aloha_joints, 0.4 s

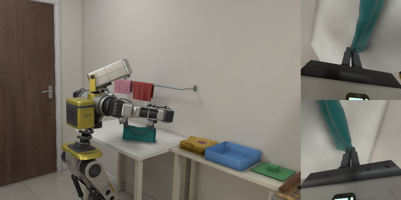R joints 80 32 -90 104 55 -60 -44, 517 -26 121, 49 32 -81, 67 45 59, 5. L joints 93 31 -106 127 55 -101 41, 403 148 122, 49 33 -81, -68 -44 -59, 6. Torso joints 399. Base. Camera -833 -1451 649, 67 73 -16, 74 -67 4
[1.617, 0.544, -1.857, 2.225, 0.967, -1.758, 0.713, 0.06, 1.394, 0.553, -1.562, 1.816, 0.962, -1.055, -0.765, 0.04, 0.399, 0.000, 0.000, 0.000]

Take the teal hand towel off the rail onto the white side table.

[1.531, 0.438, -1.915, 2.246, 0.918, -1.790, 0.868, 0.07, 1.328, 0.646, -1.613, 1.940, 0.861, -1.034, -0.693, 0.00, 0.398, 0.000, 0.000, 0.000]
